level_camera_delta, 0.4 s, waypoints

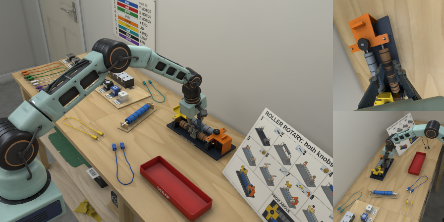R 146 835 1091, 17 97 15, -74 22 -64, 28. Base. Camera 888, 1 56 83, 100 -2 0

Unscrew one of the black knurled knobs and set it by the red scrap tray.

R494490495499500501472 B500500500
